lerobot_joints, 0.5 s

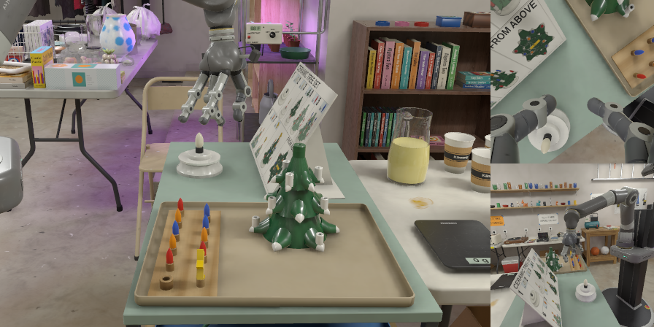R joints -41 33 -48 88 -7 78 121, 645 24 198, 4 -17 -98, -87 -49 5, 41, tips 0 -34 176, 30 122 160, 0 31 178, -30 125 157. Torso joints 674. Base. Camera 193 -1164 555, 36 86 -36, 92 -38 2
{"j1.pos": -40.5, "j2.pos": 32.9, "j3.pos": -47.7, "j4.pos": 88.1, "j5.pos": -6.7, "j6.pos": 78.4, "j7.pos": 120.7, "grip.pos": 27, "thumb_x.pos": 0.0, "thumb_y.pos": -33.6, "thumb_z.pos": 175.7, "index_x.pos": 30.3, "index_y.pos": 121.7, "index_z.pos": 159.7, "middle_x.pos": 0.0, "middle_y.pos": 30.9, "middle_z.pos": 177.7, "ring_x.pos": -30.3, "ring_y.pos": 125.0, "ring_z.pos": 156.6, "t1.pos": 673.6, "forward.pos": 0.0, "left.pos": 0.0, "turn_left.pos": 0.0}

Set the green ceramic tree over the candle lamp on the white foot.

{"j1.pos": -33.3, "j2.pos": 26.9, "j3.pos": -45.3, "j4.pos": 92.9, "j5.pos": -7.9, "j6.pos": 65.6, "j7.pos": 100.5, "grip.pos": 27, "thumb_x.pos": 0.0, "thumb_y.pos": -33.5, "thumb_z.pos": 175.8, "index_x.pos": 30.3, "index_y.pos": 124.0, "index_z.pos": 157.3, "middle_x.pos": 0.0, "middle_y.pos": 31.1, "middle_z.pos": 177.6, "ring_x.pos": -30.3, "ring_y.pos": 125.1, "ring_z.pos": 156.4, "t1.pos": 673.6, "forward.pos": 0.0, "left.pos": 0.0, "turn_left.pos": 0.0}
